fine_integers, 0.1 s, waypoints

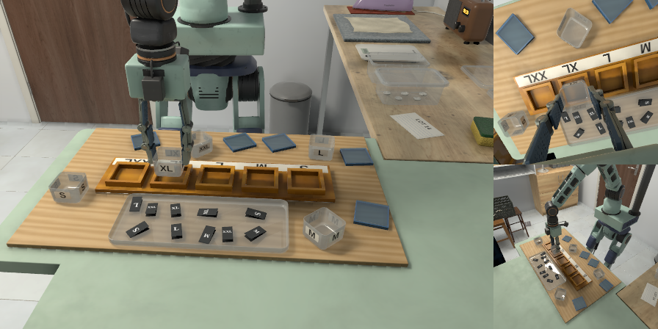R 528 -30 83, 1 0 -100, 6 100 0, 53. Base. Camera 1174 122 492, -83 0 -56, 0 100 0
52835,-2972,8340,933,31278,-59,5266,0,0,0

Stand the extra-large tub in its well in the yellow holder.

52728,-2962,7043,1073,31353,17,5017,0,5,0
